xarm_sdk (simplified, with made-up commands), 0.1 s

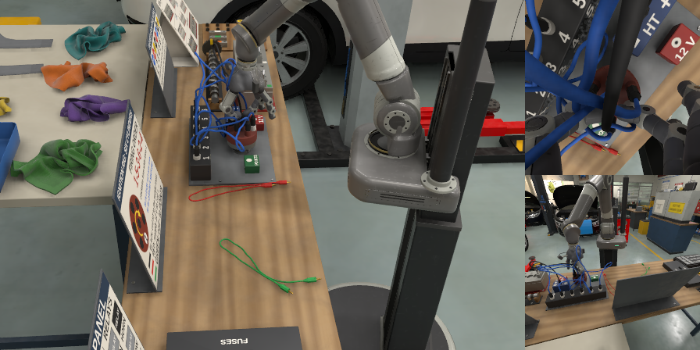R 511 -181 128, 6 -1 -100, -72 -69 -3, 8, tips 0 -18 158, 30 95 176, 0 14 160, -30 94 176. Base. Camera 198 1501 1171, 11 -79 -60, -99 -17 3
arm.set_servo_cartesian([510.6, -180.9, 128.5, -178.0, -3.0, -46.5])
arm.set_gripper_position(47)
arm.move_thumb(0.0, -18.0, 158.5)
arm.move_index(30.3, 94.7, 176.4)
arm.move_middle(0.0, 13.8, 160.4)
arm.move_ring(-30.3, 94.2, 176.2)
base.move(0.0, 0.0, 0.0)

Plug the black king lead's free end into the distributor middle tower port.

arm.set_servo_cartesian([509.7, -180.1, 114.7, -178.7, -2.9, -46.2])
arm.set_gripper_position(0)
arm.move_thumb(0.0, -2.0, 147.5)
arm.move_index(30.3, 94.6, 176.5)
arm.move_middle(0.0, -12.6, 143.4)
arm.move_ring(-30.3, 94.3, 176.1)
